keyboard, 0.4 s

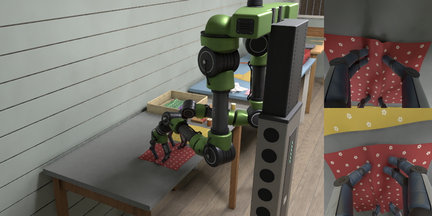R 76 879 1801, 0 100 0, 83 0 -56, 30, tips 0 -23 146, 12 30 147, -12 18 147. L -17 880 1660, 0 100 0, -83 0 56, 29, tips 0 18 146, 12 -29 147, -12 -29 147. Base. Camera 897, 0 35 94, 100 1 0

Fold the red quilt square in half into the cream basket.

R> x6 thumb 0 3 -1 index 0 -1 -1 middle 0 -5 -1 L> x8 thumb 0 -4 1 index 0 -1 -1
